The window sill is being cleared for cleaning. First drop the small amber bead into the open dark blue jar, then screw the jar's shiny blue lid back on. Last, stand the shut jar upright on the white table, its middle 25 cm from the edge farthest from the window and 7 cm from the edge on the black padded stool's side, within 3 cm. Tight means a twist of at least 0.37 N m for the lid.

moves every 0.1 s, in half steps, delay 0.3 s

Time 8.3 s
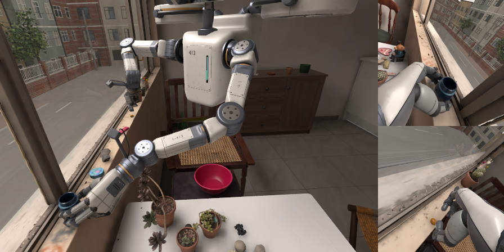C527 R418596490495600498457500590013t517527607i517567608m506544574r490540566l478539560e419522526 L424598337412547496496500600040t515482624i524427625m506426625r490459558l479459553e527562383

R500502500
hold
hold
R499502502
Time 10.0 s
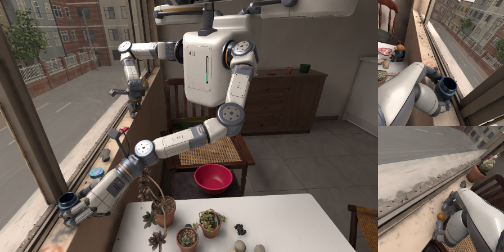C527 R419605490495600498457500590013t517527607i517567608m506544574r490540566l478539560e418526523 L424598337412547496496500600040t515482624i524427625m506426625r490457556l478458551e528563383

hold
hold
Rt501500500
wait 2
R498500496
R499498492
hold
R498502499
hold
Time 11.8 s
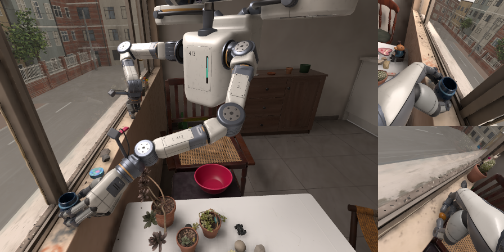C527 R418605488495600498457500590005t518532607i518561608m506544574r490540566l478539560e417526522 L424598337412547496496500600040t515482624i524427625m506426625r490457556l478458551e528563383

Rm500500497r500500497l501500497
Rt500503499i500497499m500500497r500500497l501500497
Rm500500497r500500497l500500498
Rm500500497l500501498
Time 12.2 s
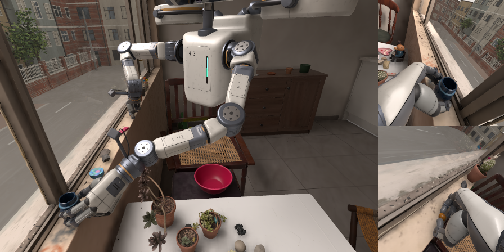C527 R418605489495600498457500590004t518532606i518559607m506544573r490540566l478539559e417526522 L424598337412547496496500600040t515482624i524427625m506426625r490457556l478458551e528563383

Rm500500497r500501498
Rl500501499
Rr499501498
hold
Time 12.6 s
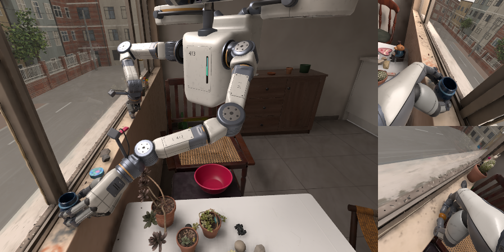C527 R418605489495600498457500590003t518533606i518558607m506544569r490540562l479540556e417526522 L424598337412547496496500600040t515482624i524427625m506426625r490457556l478458551e528563383

hold
R500498500 L500496500
R500494500 L506490502
R500490500 L518484513
R501484498 L531482529500502500500
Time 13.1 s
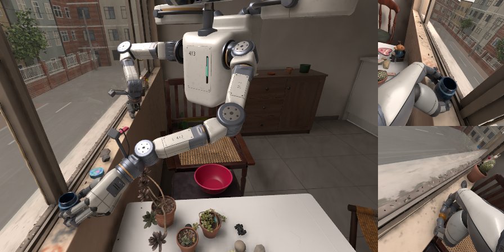C527 R418605489495600498457500590002t518534606i518558607m506544567r490541560l478541555e417526522 L424598337412547496496500600040t515482624i524427625m506426625r490457556l478458551e528563383

R503476484 L542480546500510500500
R503466466500498500500 L546482563500520500500e575494483
R504458446500494500500 L544490572500524500500e573492486
R503454432500488500500 L540496579500524500500t501475494i499513497m501512496e563494494
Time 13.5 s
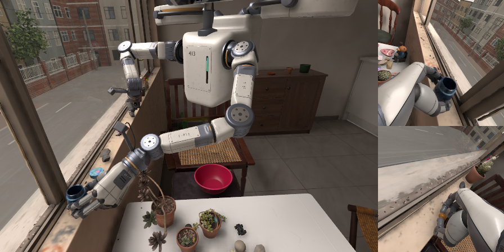C527 R419602488495600498457500590002t518534606i518558607m506544567r490541560l478541555e417526523 L429595341412547498497500600040t515482624i523427625m506426625r490457556l478458551e534563381

R501456425500482500500 L536500584500524500500e555498500
R499462421501476498500 L531502584502522501500e547500503
R502468415501472498500 L530508588502522501500e540504505
R506472413501472498500e498468419 L528508587500524500500
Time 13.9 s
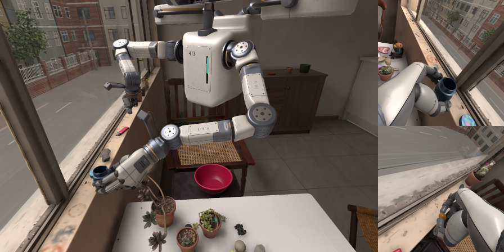C527 R419593476495600498451500587002t518534606i518558607m506544567r490541560l478541555e414522514 L438592358413547512513500599040t515482624i524427625m506426625r490457556l478458551e549562378

R510476417501472498500e505462420 L525510585500524500500
R513476414498472499500e511470423 L524510586500524500500
R519482416498474499500e515472426 L522510582500526500500
R525484416500474500500e522468422 L522510576500526500500
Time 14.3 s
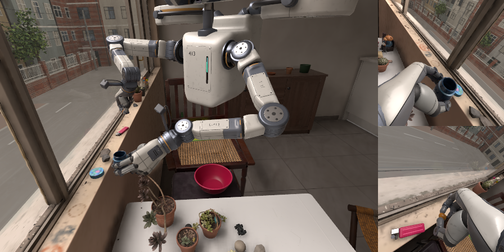C527 R420586457497600498434499576002t518534606i518558607m506544567r490541560l478541555e413517497 L445593377416547526530500595040t514482624i524427625m507426625r490457556l478458551e558562379

R530486415500474500500e527478423 L517508560500524500500
R536490418501474498500e526488433 L512504539500520500500
R541494422501474498500 L506502521500514500500
R543494421500474500500 L502500507t503475494
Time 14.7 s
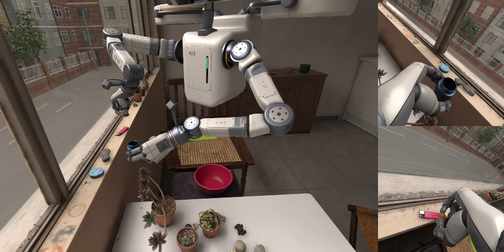C527 R425582439497600498421499561002t518534606i518558607m506544567r490541560l478541555e416510479 L450596395422547541547500588040t514482624i524427625m507426625r490457556l478458551e563563381

R548496422498472499500
R550498427500472497500
R547502435501476498500
R547504442500478500500
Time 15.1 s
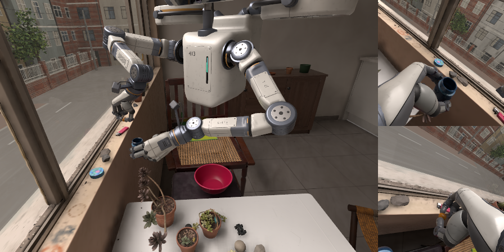C527 R435580421498600499410499544002t518534606i518558607m506544567r490541560l478541555e423508464 L451596399426547547554500584040t515482624i524427625m507426625r490457556l478458551e564562381

R540504453498482499500
R532504462498488499500
R527504468500492500500
R522502474500494500500
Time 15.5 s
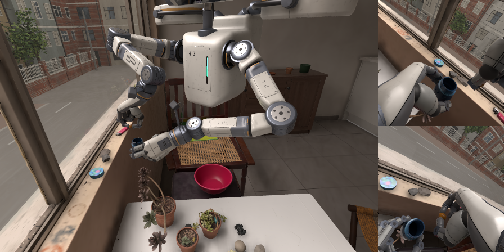C527 R445581408499600500404500527002t518534606i518558607m506544567r490541560l478541555e431510452 L451596399426547547554500584040t515482624i524427625m507426625r490457556l478458551e564562381

R515502486
hold
hold
Lt504475494
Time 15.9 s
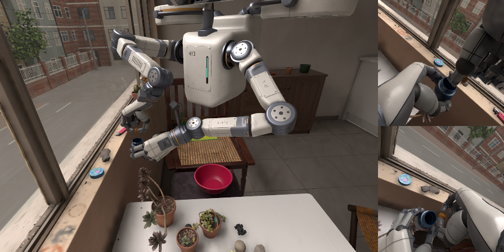C527 R451582401500600500402500521002t518534606i518558607m506544567r490541560l478541555e437511446 L451596399426547547554500584040t515482624i524427625m507426625r490457556l478458551e564562380

R498500499
R497510495
R496518489
R496518489
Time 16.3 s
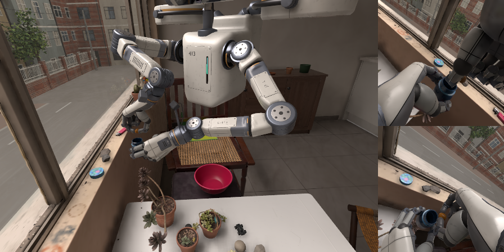C527 R451582401500600500402500521002t518534606i518558607m506544567r490541560l478541555e438511446 L451596399426547547554500584040t516482624i524427625m507426625r490457556l478458551e564562380

R498514490i500498499
R500508494t500501500i500499500
Rt500499500i500501500
Rt500496501i500503500
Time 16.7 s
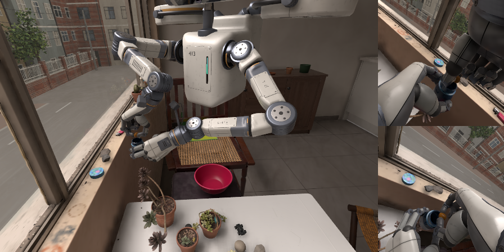C527 R450585399500600500402500522002t518534606i518558607m506544567r490541560l478541555e438513445 L451596399426547547554500584040t517482624i524427625m507426625r490457556l478458551e564562381

Rt500494501i499505499
Rt500494500i499506500m500500503r500500502l500500502
Rt500498499m500500505r500500503 Lt501475494
Rm500500505r500501503
